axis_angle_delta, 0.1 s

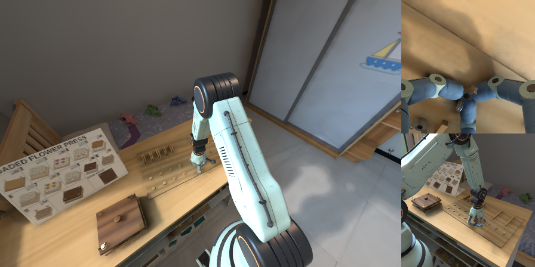R 416 -114 6, 0 0 -100, 10 100 0, 9, tips 0 -15 131, 10 7 131, -9 5 131. Base. Camera 36 161 751, 57 -43 -70, -60 -80 0

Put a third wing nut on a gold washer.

position: -0.2 1.0 1.2; rotation: 0.06 0.04 1.00 0.7; gripper: 0.0; thumb: 0.0 0.7 -0.3; index: -0.9 -0.6 -0.6; middle: 0.9 -0.5 -0.6
base: 0.0 0.0 0.0
